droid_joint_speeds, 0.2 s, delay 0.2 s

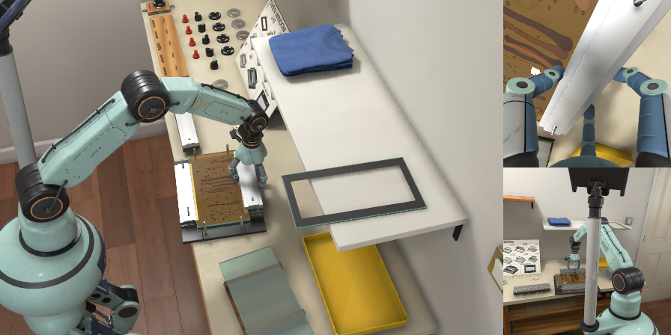R joints -12 44 79 -1 53 17, 555 122 74, -6 1 -100, 99 -9 -6, 70, tips 0 -41 149, 36 25 148, -37 25 148. Torso joints 284. Base. Camera 296 -1136 1491, 14 67 -73, 97 -24 -3

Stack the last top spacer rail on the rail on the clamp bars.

[0.00, -0.08, -0.02, 0.00, 0.10, 0.00, 0.61, 0.000, 0.000, 0.000, 0.000, 0.000, 0.000, 0.000, 0.000, 0.000, 0.000, 0.000, 0.000, 0.00]
